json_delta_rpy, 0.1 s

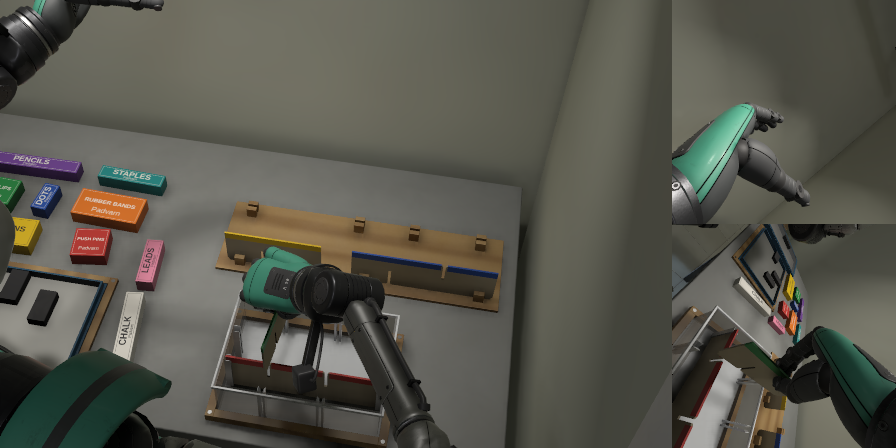R 410 -171 152, 45 13 -88, -14 99 7, 0, tips 15 38 124, 24 51 126, 7 52 124, -10 42 59, -21 40 54. L 501 32 555, 58 -81 12, -78 -59 -23, 96, tips 15 12 123, 21 -106 124, 4 -106 125, -13 -107 122, -28 -104 102. Camera -200 -545 1158, 58 28 -76, 45 -89 2

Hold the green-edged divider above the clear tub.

{"right": {"position": {"x": -4.9, "y": 2.1, "z": -0.3}, "rotation": {"roll": -0.1, "pitch": -0.4, "yaw": 1.4}}}
